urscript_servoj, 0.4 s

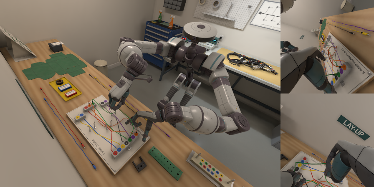R joints 131 25 -84 83 -121 77 -120, 927 -2 255, 14 0 -99, 99 1 14, 0, tips 23 50 134, 28 64 135, 9 55 78. L joints 102 43 -60 94 83 -53 -58, 887 110 125, 62 -5 -79, 0 100 -6, 85, tips 22 14 152, 21 -129 153, 9 -55 93. Torso joints 357. Base. Camera 1207 352 777, -59 -45 -67, -68 72 11
servoj([2.2951, 0.4287, -1.4677, 1.4429, -2.1186, 1.3401, -2.1005]) # right
rq_move(255) # right
set_thumb([0.023, 0.050, 0.134]) # right
set_index([0.028, 0.064, 0.135]) # right
set_middle([0.009, 0.055, 0.078]) # right
servoj([1.7868, 0.7464, -1.0463, 1.6371, 1.4502, -0.9314, -1.0194]) # left
rq_move(72) # left
set_thumb([0.022, 0.014, 0.152]) # left
set_index([0.021, -0.129, 0.153]) # left
set_middle([0.009, -0.055, 0.093]) # left
set_torso([0.357])
set_base([0.000, 0.000, 0.0000])

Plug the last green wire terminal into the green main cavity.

rq_move(254) # right
set_thumb([0.029, 0.073, 0.119]) # right
set_index([0.033, 0.045, 0.121]) # right
set_middle([0.009, 0.056, 0.078]) # right
servoj([1.7837, 0.7419, -1.0471, 1.6297, 1.4492, -0.9283, -1.0247]) # left
rq_move(130) # left
set_thumb([0.022, -0.004, 0.153]) # left
set_index([0.021, -0.109, 0.155]) # left
set_base([0.000, 0.000, 0.0002])
